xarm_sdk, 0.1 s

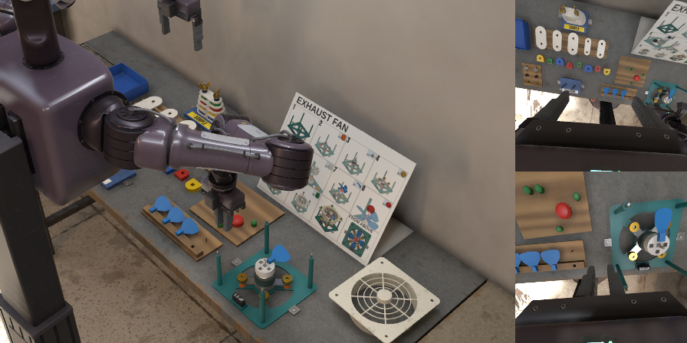R 330 -200 145, -2 0 -100, -9 -100 0, 21. L 511 115 467, 0 0 -100, 0 -100 0, 110. Base. Camera -576 -1173 1452, 55 52 -65, 68 -73 -1
right.set_servo_cartesian([329.8, -199.7, 144.5, 180.0, 1.4, -4.9])
right.set_gripper_position(161)
left.set_servo_cartesian([511.2, 115.1, 466.6, -179.9, 0.0, 0.0])
left.set_gripper_position(850)
base.move(0.0, 0.0, 0.0)

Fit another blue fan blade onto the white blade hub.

right.set_servo_cartesian([319.0, -141.4, 143.4, 180.0, 1.5, -4.7])
left.set_servo_cartesian([510.9, 114.9, 466.6, -179.9, 0.0, 0.0])
base.move(-0.1, -0.1, 0.0)
